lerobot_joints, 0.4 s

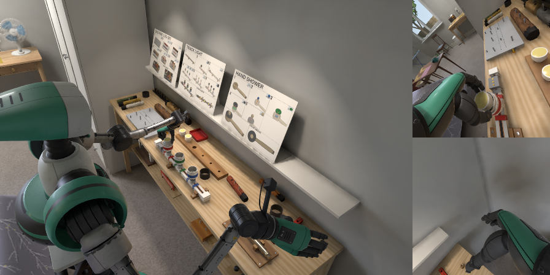R joints 14 42 27 115 27 -83 78, 500 -499 449, 73 25 -64, 34 -94 1, 96, tips 15 -12 123, 21 106 124, 4 106 125, -13 107 122, -28 104 102. L joints 50 20 -11 42 -15 -98 101, 544 471 144, 1 0 -100, 36 -93 0, 49, tips 15 -15 125, 24 -79 125, 6 -79 125, -10 -40 66, -21 -39 59. Torso joints 395. Base. Camera 9 -760 1096, 45 68 -58, 84 -54 1
{"right_j1.pos": 14.2, "right_j2.pos": 42.1, "right_j3.pos": 26.8, "right_j4.pos": 115.3, "right_j5.pos": 27.2, "right_j6.pos": -82.7, "right_j7.pos": 78.2, "right_grip.pos": 100, "right_thumb_x.pos": 15.0, "right_thumb_y.pos": -12.1, "right_thumb_z.pos": 123.1, "right_index_x.pos": 21.1, "right_index_y.pos": 105.7, "right_index_z.pos": 124.2, "right_middle_x.pos": 4.0, "right_middle_y.pos": 106.4, "right_middle_z.pos": 125.3, "right_ring_x.pos": -12.5, "right_ring_y.pos": 106.8, "right_ring_z.pos": 121.6, "right_little_x.pos": -28.1, "right_little_y.pos": 104.4, "right_little_z.pos": 102.2, "left_j1.pos": 50.2, "left_j2.pos": 19.7, "left_j3.pos": -11.1, "left_j4.pos": 41.7, "left_j5.pos": -15.0, "left_j6.pos": -98.4, "left_j7.pos": 100.9, "left_grip.pos": 52, "left_thumb_x.pos": 15.2, "left_thumb_y.pos": -14.6, "left_thumb_z.pos": 124.7, "left_index_x.pos": 23.7, "left_index_y.pos": -78.8, "left_index_z.pos": 125.5, "left_middle_x.pos": 6.1, "left_middle_y.pos": -79.4, "left_middle_z.pos": 125.0, "left_ring_x.pos": -9.8, "left_ring_y.pos": -40.2, "left_ring_z.pos": 65.9, "left_little_x.pos": -21.1, "left_little_y.pos": -39.0, "left_little_z.pos": 59.3, "t1.pos": 395.3, "forward.pos": 0.0, "left.pos": 0.0, "turn_left.pos": 0.0}

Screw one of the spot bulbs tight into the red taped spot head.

{"right_j1.pos": 14.2, "right_j2.pos": 42.1, "right_j3.pos": 26.8, "right_j4.pos": 115.4, "right_j5.pos": 27.2, "right_j6.pos": -82.7, "right_j7.pos": 78.3, "right_grip.pos": 100, "right_thumb_x.pos": 14.9, "right_thumb_y.pos": -12.0, "right_thumb_z.pos": 123.1, "right_index_x.pos": 21.1, "right_index_y.pos": 105.6, "right_index_z.pos": 124.2, "right_middle_x.pos": 3.9, "right_middle_y.pos": 106.3, "right_middle_z.pos": 125.3, "right_ring_x.pos": -12.6, "right_ring_y.pos": 106.7, "right_ring_z.pos": 121.6, "right_little_x.pos": -28.1, "right_little_y.pos": 104.3, "right_little_z.pos": 102.2, "left_j1.pos": 45.5, "left_j2.pos": 21.5, "left_j3.pos": -11.4, "left_j4.pos": 49.7, "left_j5.pos": -13.5, "left_j6.pos": -97.3, "left_j7.pos": 94.7, "left_grip.pos": 24, "left_thumb_x.pos": 15.2, "left_thumb_y.pos": -26.6, "left_thumb_z.pos": 124.7, "left_index_x.pos": 23.7, "left_index_y.pos": -68.7, "left_index_z.pos": 125.5, "left_middle_x.pos": 6.1, "left_middle_y.pos": -69.6, "left_middle_z.pos": 125.1, "left_ring_x.pos": -9.9, "left_ring_y.pos": -40.4, "left_ring_z.pos": 65.3, "left_little_x.pos": -21.2, "left_little_y.pos": -39.5, "left_little_z.pos": 58.8, "t1.pos": 395.3, "forward.pos": 0.0, "left.pos": 0.0, "turn_left.pos": 0.0}
